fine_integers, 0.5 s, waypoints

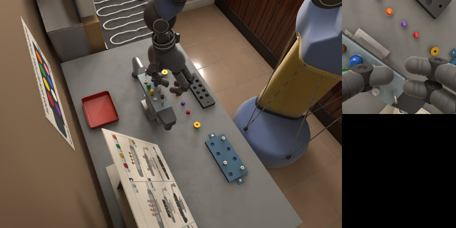R 553 -648 167, -3 15 -99, 14 98 14, 11, tips 0 -18 159, 15 16 160, -15 16 160. Base. Camera 992 -527 769, -49 -12 -86, -33 94 6
55291,-64836,16691,-2070,-30878,-2277,1130,0,-1780,15893,1517,1627,16021,-1517,1573,15965,0,0,0

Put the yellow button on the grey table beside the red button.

58633,-70697,16173,-4206,-30516,-2301,1103,0,-1725,15888,1517,1614,16027,-1517,1572,15936,-15,10,-3
